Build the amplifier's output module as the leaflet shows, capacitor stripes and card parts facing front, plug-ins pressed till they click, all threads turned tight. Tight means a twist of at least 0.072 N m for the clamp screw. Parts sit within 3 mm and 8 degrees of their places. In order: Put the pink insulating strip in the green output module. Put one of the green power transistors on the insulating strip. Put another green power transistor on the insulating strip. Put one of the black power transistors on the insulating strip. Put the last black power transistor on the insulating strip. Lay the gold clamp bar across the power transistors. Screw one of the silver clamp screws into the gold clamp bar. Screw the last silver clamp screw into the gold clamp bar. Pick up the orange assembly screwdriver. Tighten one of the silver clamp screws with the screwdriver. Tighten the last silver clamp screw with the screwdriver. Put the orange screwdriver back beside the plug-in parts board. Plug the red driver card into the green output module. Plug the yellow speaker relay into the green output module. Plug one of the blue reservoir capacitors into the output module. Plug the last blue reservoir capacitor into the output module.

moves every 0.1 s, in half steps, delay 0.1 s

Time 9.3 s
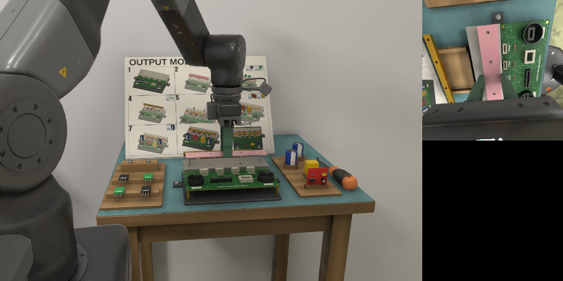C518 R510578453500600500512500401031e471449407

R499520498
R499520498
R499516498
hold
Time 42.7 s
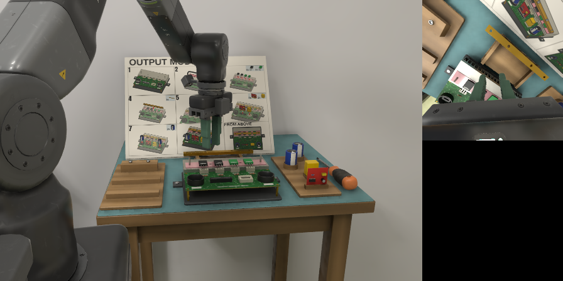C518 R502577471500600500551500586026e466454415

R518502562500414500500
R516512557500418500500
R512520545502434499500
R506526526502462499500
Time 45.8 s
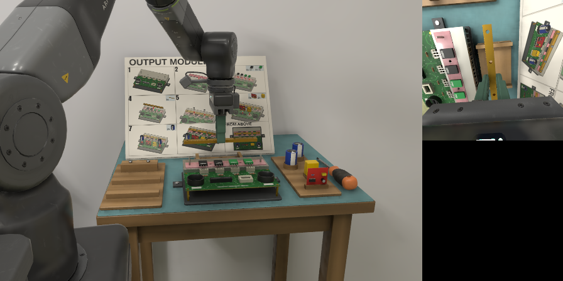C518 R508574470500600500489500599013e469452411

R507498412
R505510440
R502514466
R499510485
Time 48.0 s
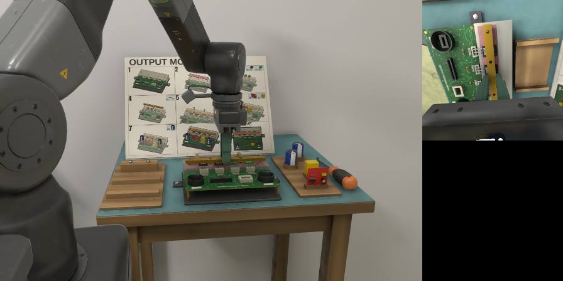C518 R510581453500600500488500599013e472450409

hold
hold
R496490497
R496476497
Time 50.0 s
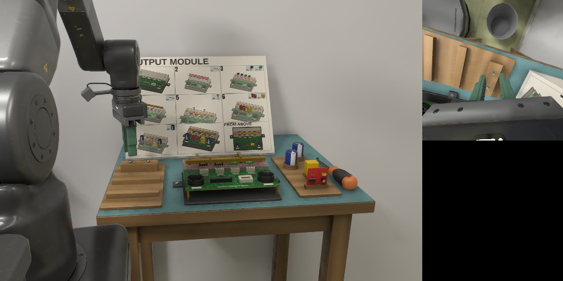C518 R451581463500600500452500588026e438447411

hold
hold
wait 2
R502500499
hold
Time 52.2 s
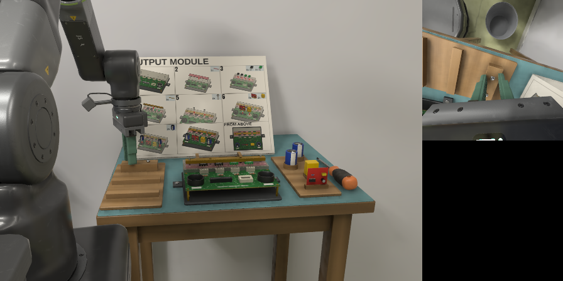C518 R451586464500600501452499588012e438450414

hold
hold
R499490498
R499476498
R499454498
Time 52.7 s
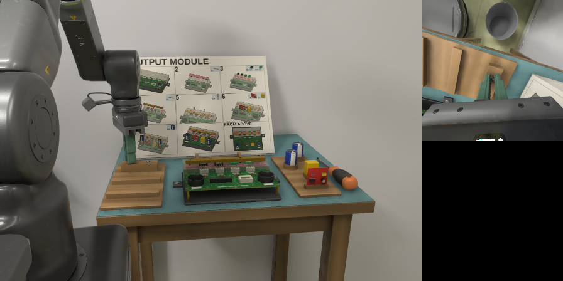C518 R451584464500600500452500588008e438448413

R501430497
R517426494500504500500
R549440488498510501500
R576464482498516501500
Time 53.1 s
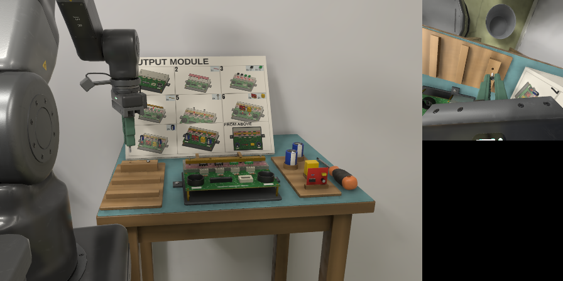C518 R453571463500600501454499589008e441441404

R591486477500520500500
R596496475499522498500
R596498475499522498500
R596498475499522498500
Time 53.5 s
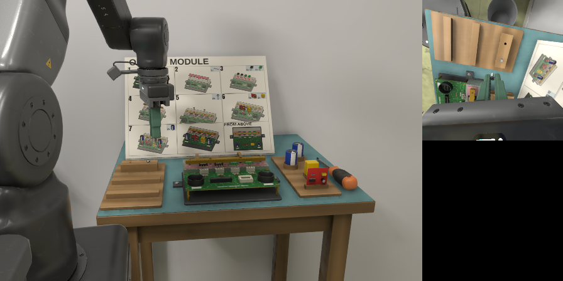C518 R476568458499600500470500595008e451440402

R596500475501522497500
R592504474502520499500
R585508478500518500500
R565514483499514498500
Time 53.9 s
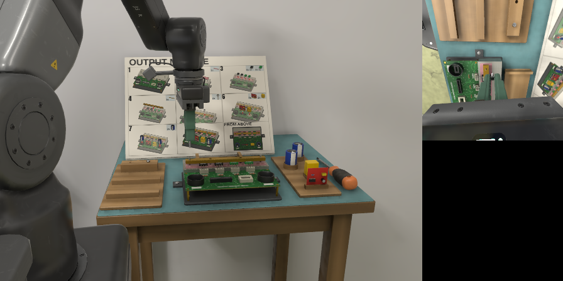C518 R496569453499600500484500599008e462442401

R537522489499508498500
R514520493
hold
R499500498
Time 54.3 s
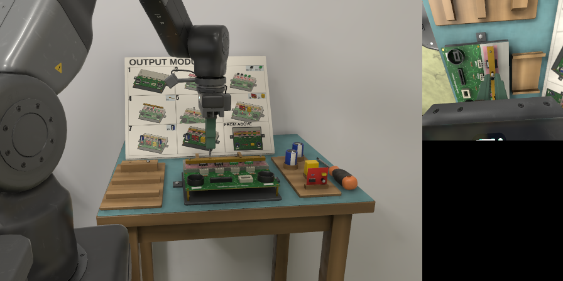C518 R501573452500600500488500599008e465444403

hold
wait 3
R496498497
hold
hold
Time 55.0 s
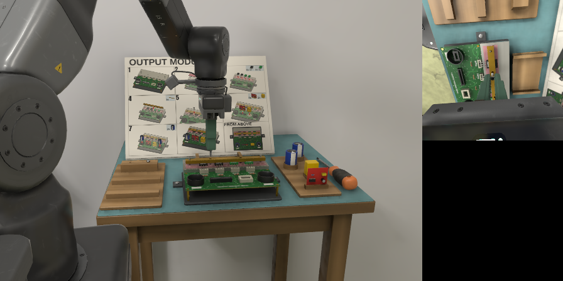C518 R501573452500600500488500599008e465444403

hold
R499500498
R499502498
R499506498
R499510498
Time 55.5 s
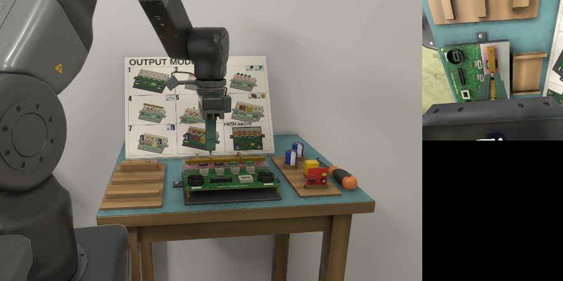C518 R501574452500600500488500599008e465444404

R498514496
R498516496
R499516498
R497514499
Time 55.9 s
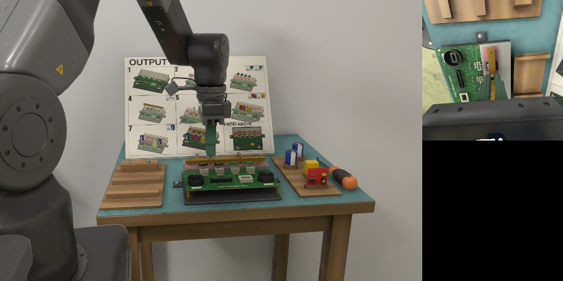C518 R501577452500600500488500599008e466446406

R497508499
hold
hold
R499500498502546499500
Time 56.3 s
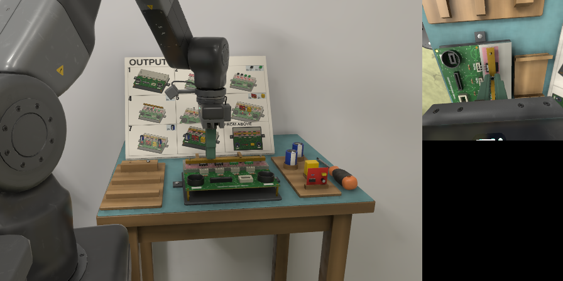C518 R501578452500600500488500599008e466447407

R499500498502592499500
R499500498500612500500
R499500498500612500500
R499500498500612500500
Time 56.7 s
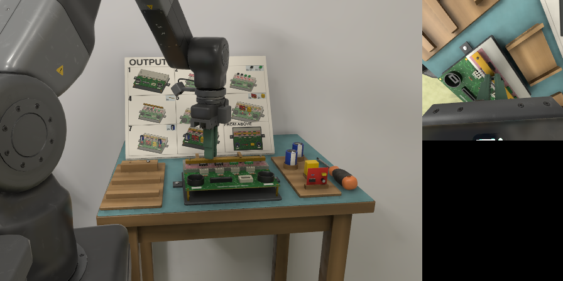C518 R501578452500600500558500581008e466447407

R499500498500612500500
R499500498500612500500
R499500498500612500500
R500500500500612500500
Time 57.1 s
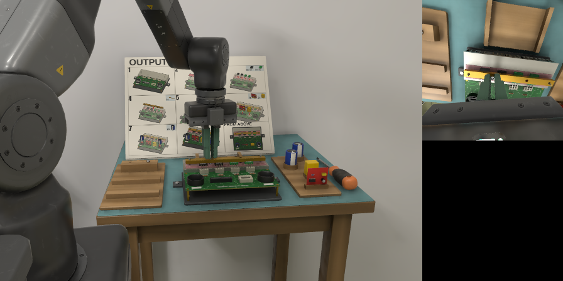C518 R501578452500600500599500512008e466447407

R500500500500612500500
R500500500500612500500
R500500500502612499500
R500500500502612499500
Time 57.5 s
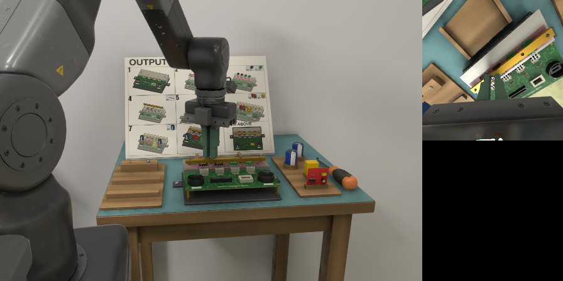C518 R501578452500600500576500435008e467447407

R500500500500612500500
R500500500500612500500
R500500500500612500500
R500500500499612498500
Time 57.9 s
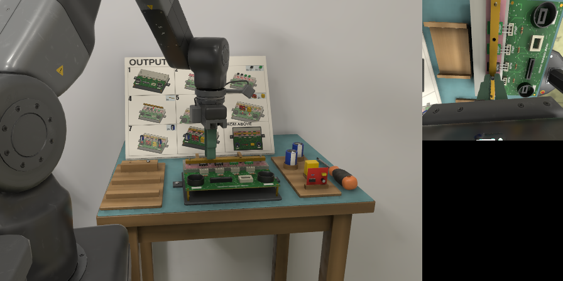C518 R501578452499600500504500400008e467447407

R499500498499612498500
R499498498502612499500
R499498498502612499500
R499498498500610500500
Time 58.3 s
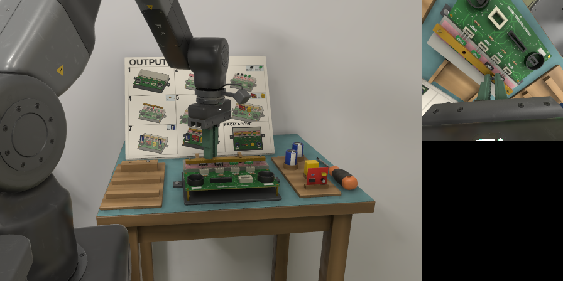C518 R501578452500600500422500437007e466447407

R499498498500610500500
R499498498500610500500
R499498498499604498500
R499498498499566498500
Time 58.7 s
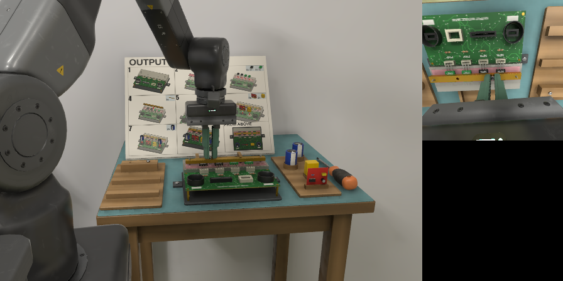C518 R501578452500600500400500502008e466447407

hold
hold
R499498498502500499500
hold
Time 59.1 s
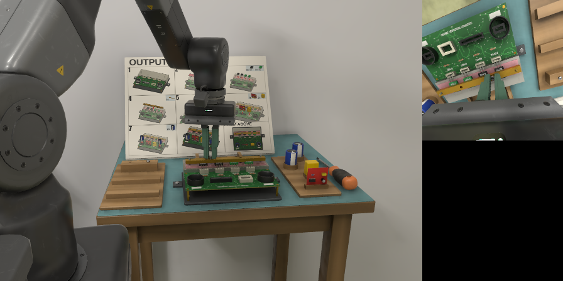C518 R501578452500600500401500513007e466447407

hold
R499498498500500500510
R499498498500500500508
hold
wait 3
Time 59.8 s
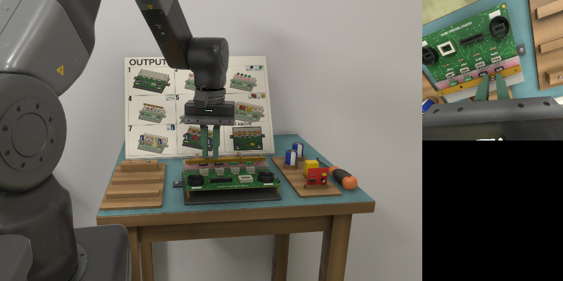C518 R501578452500600500401500513015e466447407

R499498498500492500500
R498498496500454500500
R498498496500412500500
R499498498500392500500
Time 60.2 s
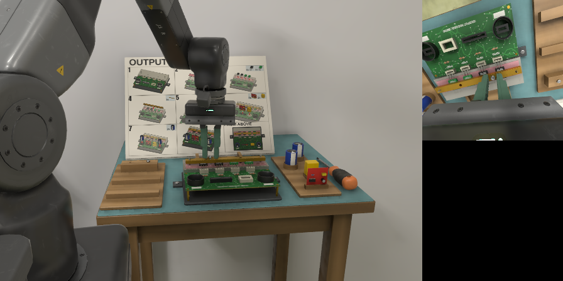C518 R501578452500600500401500490015e466447407

R499498498500388500500
R497498499500388500500
R497498499500388500500
R499498498500388500500
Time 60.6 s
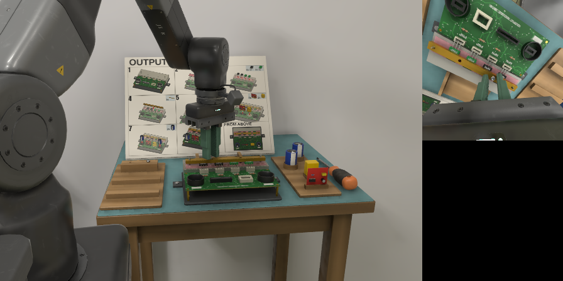C518 R501578452500600500441500420015e466447407

R498498496500388500500
R498498496500388500500
R499498498500388500500
R499498498500388500500
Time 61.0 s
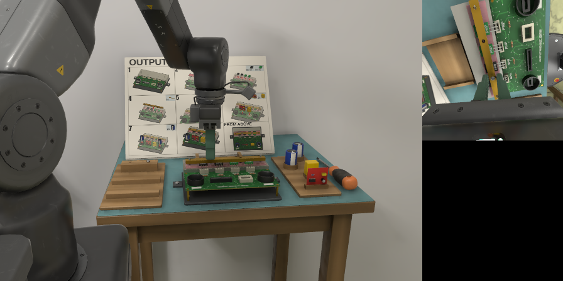C518 R501578452500600500520500402015e466447407

R499498498500390500500
R499498498500390500500
R499498498500388500500
R498500496500388500500
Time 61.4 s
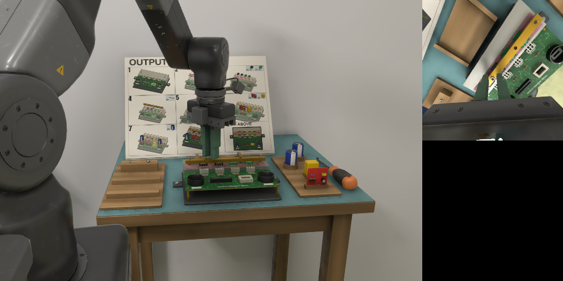C518 R501578452500600500585500448015e466447407

R496498497500388500500
R497498499500388500500
R499498498500388500500
R499498498500388500500
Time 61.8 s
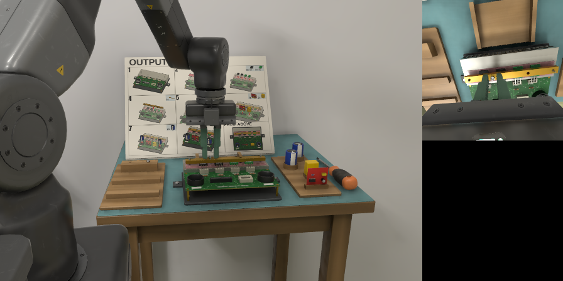C518 R501578452500600500596500528015e466447407

R499498498500388500500
R499498498500388500500
R498498496500388500500
R498498496502388499500
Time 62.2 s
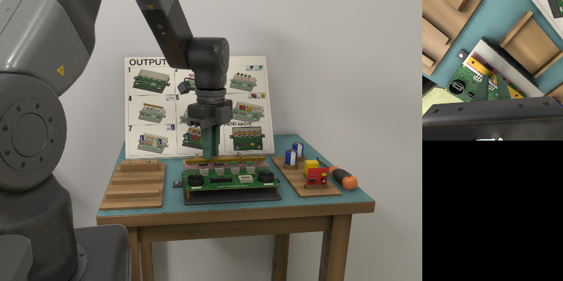C518 R501578452500600500534500594015e467447407

R499498498502388499500
R499498498500388500500
R497498499500388500500
R497498499500388500500
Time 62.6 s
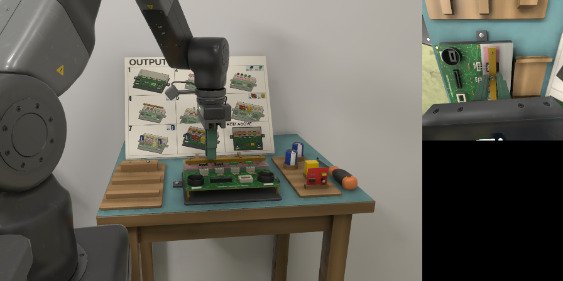C518 R501578452500600500453500588015e466447407

R499498498500396500500
R499498498500434500500
hold
hold
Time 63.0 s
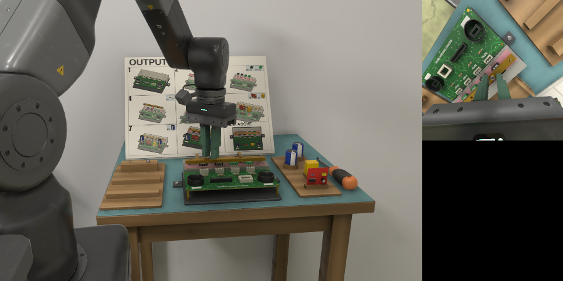C518 R501578452500600500416500555015e466447407

R498498496
R498498496502500499485
hold
R499498498500500500500
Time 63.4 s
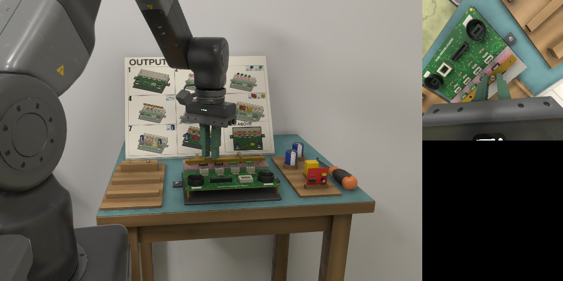C518 R501578452500600500416500555015e466446406

hold
hold
hold
R499498498500508500500
R499498498500546500500
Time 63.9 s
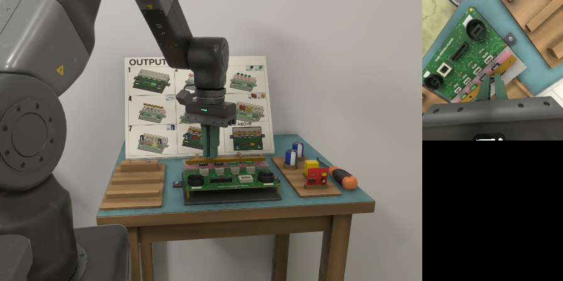C518 R501578452500600500417500555008e466447407

R499498498500588500500
R499498498500608500500
R499498498500610500500
R499498498500612500500
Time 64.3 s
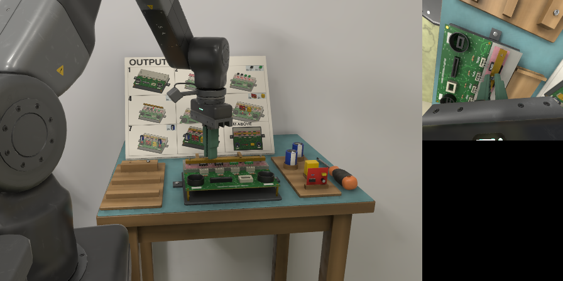C518 R501578452500600500466500594008e467447407

R499498498499612498500
R499498498499612498500
R499498498500612500500
R499498498502612499500
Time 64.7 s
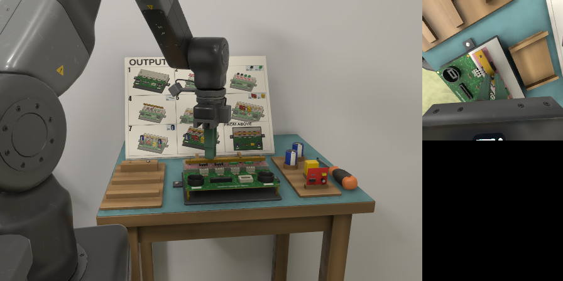C518 R501578452500600500547500588008e467447407

R499498498502612499500
R499498498500612500500
R499498498500612500500
R499498498500612500500
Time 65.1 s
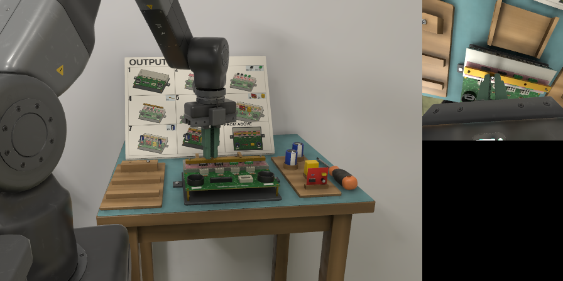C518 R501578452500600500597500525008e466447406

R500498500500612500500
R500498500500610500500
R500498500500610500500
R500498500502612499500
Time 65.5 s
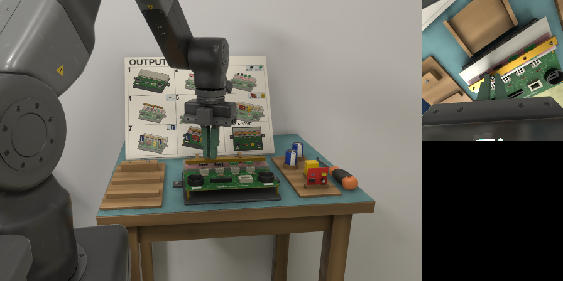C518 R501578452500600500584500446008e467447407

R500498500502612499500
R500498500500612500500
R499498498500612500500
R499498498499612498500
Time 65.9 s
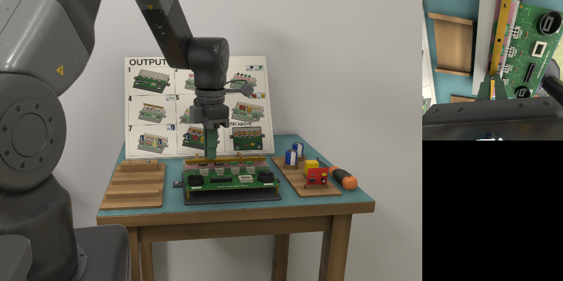C518 R501578452499600500506500400008e467447407

R499498498499612498500
R499498498502612499500
R499498498502612499500
R499498498500612500500
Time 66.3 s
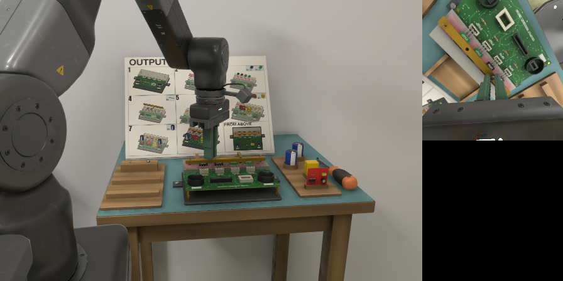C518 R501578452500600500430500429008e466447407

R499498498500612500500
R499498498500612500500
R499498498500604500500
R499498498500566500500
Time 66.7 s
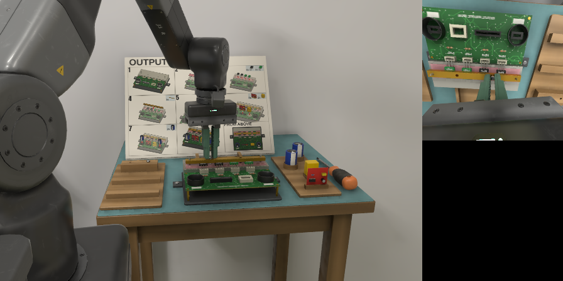C518 R501578452500600500400500493008e467447407

hold
hold
hold
R499498498499500498510
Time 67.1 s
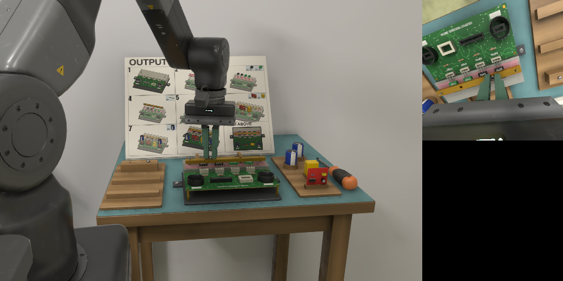C518 R501578452499600500401499512008e467447407

R499498498499500498507
R499498498502500499500
hold
hold
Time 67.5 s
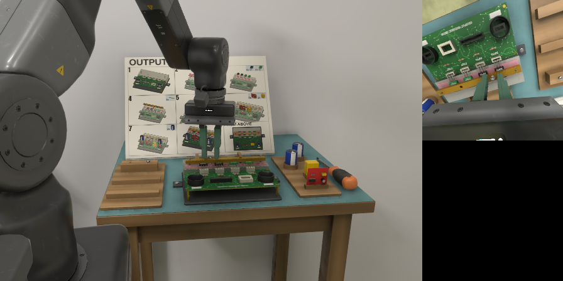C518 R501578452500600500401500512018e466447407

hold
R499498498500476500500
R499498498500432500500
R499498498500400500500
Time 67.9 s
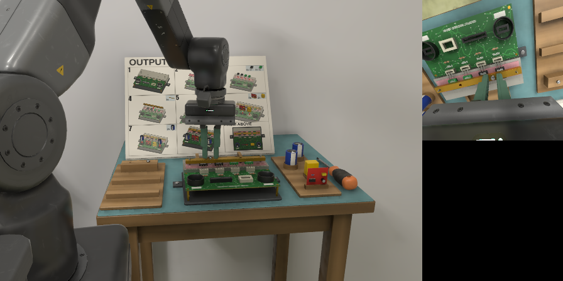C518 R501578452500600500401500489015e467447407

R498498496500390500500
R498500496500388500500
R497498499500388500500
R497498499500388500500
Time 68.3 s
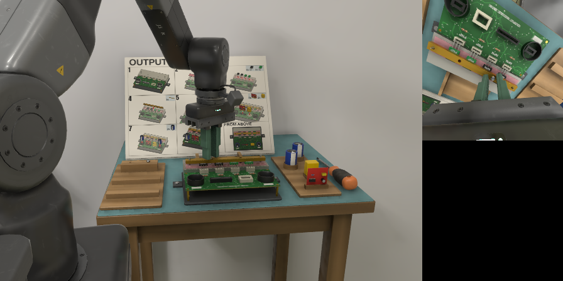C518 R501578452500600500440500420015e466447407

R499498498500388500500
R498498496500388500500
R499498498500388500500
R499498498500388500500
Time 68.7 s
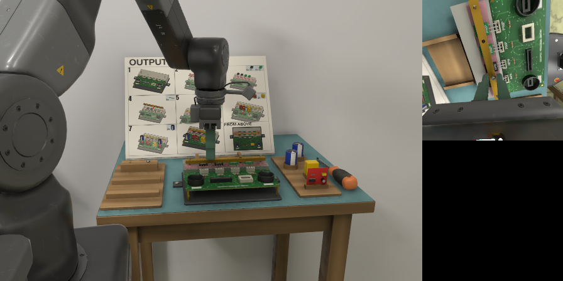C518 R501578452500600500519500402015e466447407

R499498498500388500500
R498498496500388500500
R498498496500390500500
R499498498500390500500
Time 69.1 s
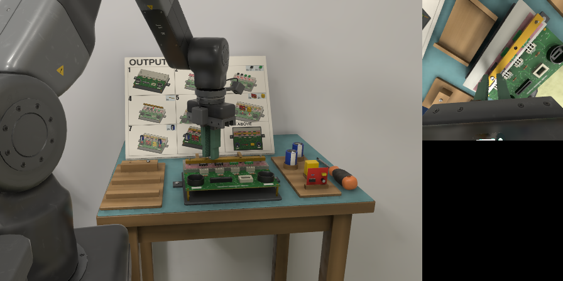C518 R501578452500600500590500457015e466447407

R497498499500388500500
R497498499500388500500
R499498498500388500500
R499498498500388500500
